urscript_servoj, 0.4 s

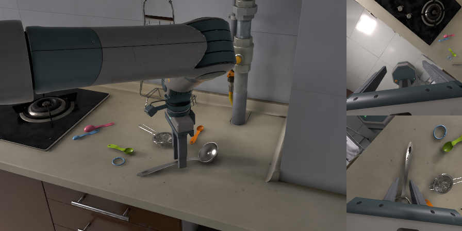R joints 7 85 -42 83 -91 55 -89, 374 -719 27, -1 0 -100, 100 -9 -1, 36. L joints 109 3 -97 77 -71 89 -107, 610 -88 420, 0 0 -100, 0 -100 0, 128. Torso joints 829. Camera -503 -360 751, 80 -31 -51, -38 -92 -4
servoj([0.1249, 1.4778, -0.7413, 1.4459, -1.5947, 0.9524, -1.5550]) # right
rq_move(183) # right
servoj([1.8976, 0.0512, -1.6900, 1.3493, -1.2317, 1.5458, -1.8658]) # left
rq_move(0) # left
set_torso([0.829])

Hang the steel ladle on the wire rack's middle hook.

servoj([0.1272, 1.4539, -0.7430, 1.4263, -1.6119, 0.9487, -1.5583]) # right
